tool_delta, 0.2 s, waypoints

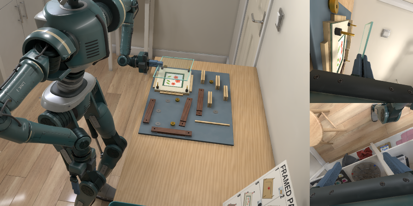R -225 987 791, 0 100 -1, 35 1 94, 110. L 64 917 1523, 97 -7 -24, -7 -100 2, 2. Base. Camera 1003, 2 61 79, 100 -4 0

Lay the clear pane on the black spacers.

R500500500 L486494501506509500498 B500500500
